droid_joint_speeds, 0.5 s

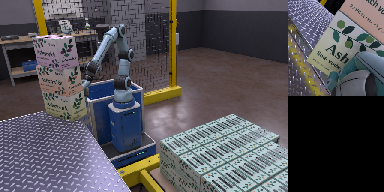R joints 52 -25 43 106 -36 10 41, 588 -448 874, 10 -17 -98, 48 -85 20, 0, tips 41 78 121, 25 50 76, 6 48 76, -12 45 70, -26 44 65. Camera 2004 -750 1485, -81 44 -38, 49 87 -4

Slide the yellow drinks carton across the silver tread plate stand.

[0.02, 0.10, -0.03, -0.05, 0.03, -0.02, -0.04, 1.00, 0.000, 0.000, 0.000, 0.000, 0.000, 0.000, 0.000, 0.000, 0.000, 0.000, 0.000, 0.000, 0.000, 0.000, 0.000]
